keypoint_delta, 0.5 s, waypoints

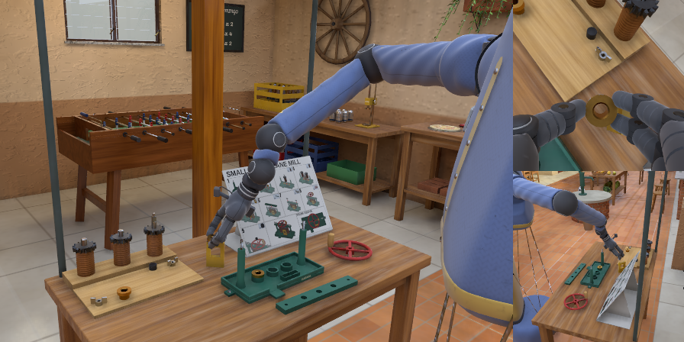R -107 567 1270, -50 85 15, 4 -15 99, 28, tips 0 -25 176, 15 25 178, -15 25 178. Base. Camera 685, 1 27 96, 100 -3 0

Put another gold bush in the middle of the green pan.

R626509504545517488539528460t500512496i500490497m500490497 B500500500
